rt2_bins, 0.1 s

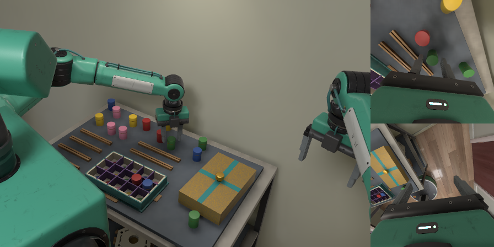R 647 -302 315, 0 0 -100, 0 -100 0, 110. L 691 250 63, 0 0 -100, 85 -53 0, 46. Base. Camera -39 -472 858, 61 55 -58, 70 -72 5

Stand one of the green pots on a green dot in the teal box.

0 128 128 128 128 128 128 0 128 128 128 128 128 128 148 128 128 128
